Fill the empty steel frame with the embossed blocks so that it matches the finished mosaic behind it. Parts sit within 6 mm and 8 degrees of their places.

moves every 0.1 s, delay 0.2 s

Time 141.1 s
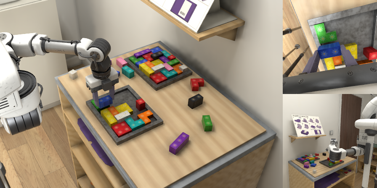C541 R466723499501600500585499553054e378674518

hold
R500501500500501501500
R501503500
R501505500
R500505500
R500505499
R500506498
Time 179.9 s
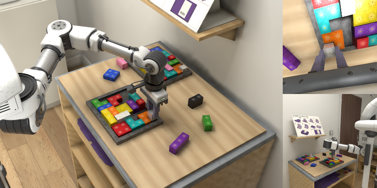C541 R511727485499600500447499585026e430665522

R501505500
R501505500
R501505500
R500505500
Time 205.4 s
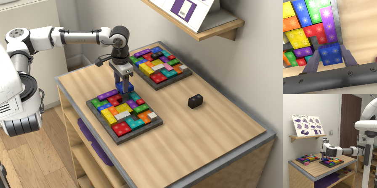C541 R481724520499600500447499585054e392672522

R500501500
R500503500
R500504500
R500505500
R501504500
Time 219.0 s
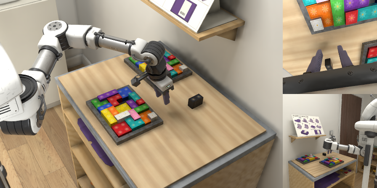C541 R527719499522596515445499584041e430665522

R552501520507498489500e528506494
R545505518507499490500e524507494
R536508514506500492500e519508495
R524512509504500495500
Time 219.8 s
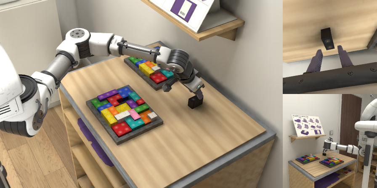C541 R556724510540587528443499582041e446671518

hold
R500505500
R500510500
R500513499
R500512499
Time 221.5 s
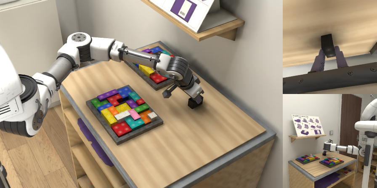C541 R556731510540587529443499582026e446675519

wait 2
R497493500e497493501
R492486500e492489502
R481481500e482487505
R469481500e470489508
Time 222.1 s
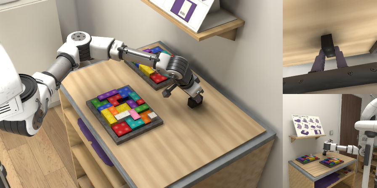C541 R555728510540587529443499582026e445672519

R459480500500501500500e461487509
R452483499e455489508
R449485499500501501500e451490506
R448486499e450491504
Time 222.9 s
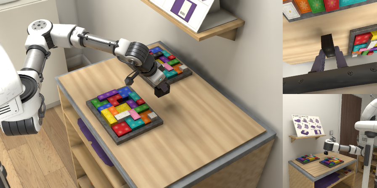C541 R517714510542587528445499584026e407664523

R448499499500501501500e444504488
R450504499e446507485
R458510500500501500500e454510485
R468514500e462513487
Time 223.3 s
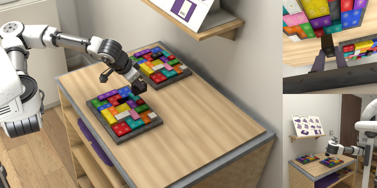C541 R495713509541587527446499584026e384665519

R479515499e478509490
R488514500
R495508500
hold
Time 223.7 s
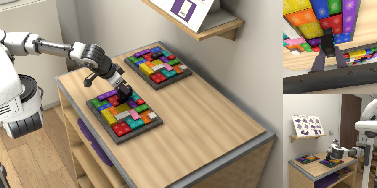C541 R485719509542587527447499585026e372669514

hold
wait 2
R500502501
R500504501
R500505501
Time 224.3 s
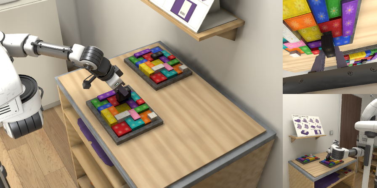C541 R484720509542587527447499585026e372670514

R501504501
R502503501
R502503500
R501504500
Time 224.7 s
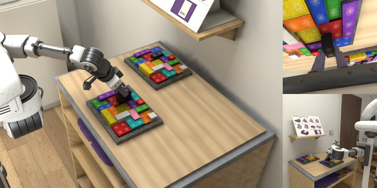C541 R485722510542587527447499585026e372671515

R500504500
R499503500
R499503500
R499504500
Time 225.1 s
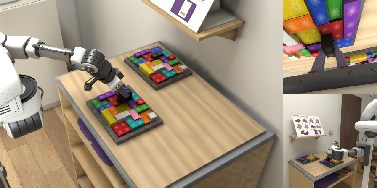C541 R485723510542587527447499585026e372672515

R500506500
R500506500
R500506500
R500506500
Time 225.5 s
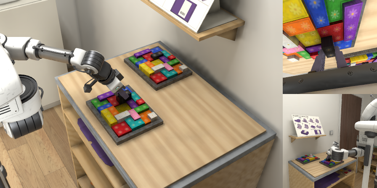C541 R485725510542587527447499585026e372674515

R500505500
R500505500
R500506500
R500505499
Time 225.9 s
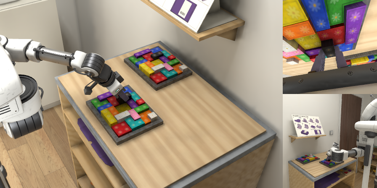C541 R485728510542587527447499585026e372675515

hold
R500501500499501500500
R500501500
hold
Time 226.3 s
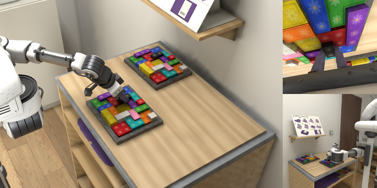C541 R485729510542587527447499585026e372676515

hold
R500501500500500500510
R500501500500500500508
hold
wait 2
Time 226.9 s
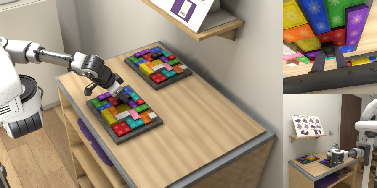C541 R485729510542587527447500585028e372676515

hold
hold
hold
R500493500
R499484500e499488499
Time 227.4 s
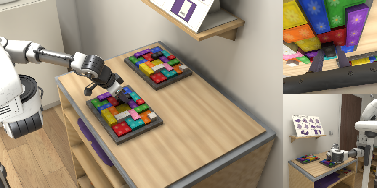C541 R485729510542587527447500585034e372676515

R493474501e492483494
R486468501500500500540e484482489
R478463501500500500540
R472459502500500500540
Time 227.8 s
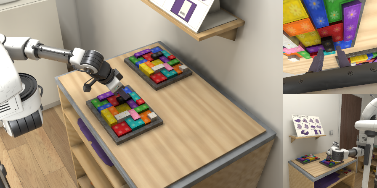C541 R483721510542587526447500585034e369670513

R468462502500500500540
R468465503500500500540
R470471503500500500540e473497475
R474478502499500500540e478498478
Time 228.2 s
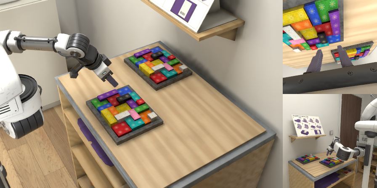C541 R471705511542587527447499585055e355666503

R481489502499500500536
R487497502
hold
R498501500
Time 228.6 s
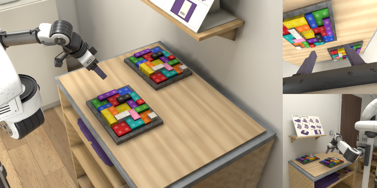C541 R461697512542587526447500585076e348667495

hold
hold
hold
hold
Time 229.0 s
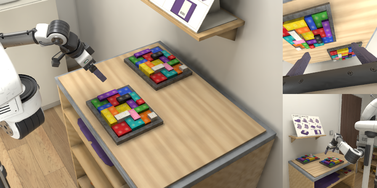C541 R460697512542587526447500585110e347667495

hold
hold
hold
hold
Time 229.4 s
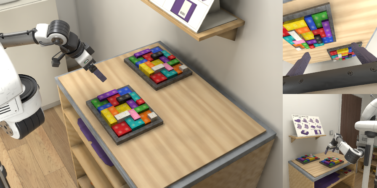C541 R460697512542587526447500585110e347667495

hold
hold
hold
hold
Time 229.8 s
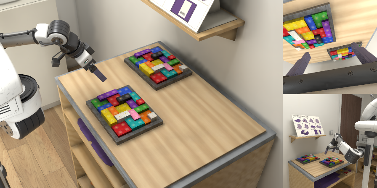C541 R460697512542587526447500585110e347667495

done
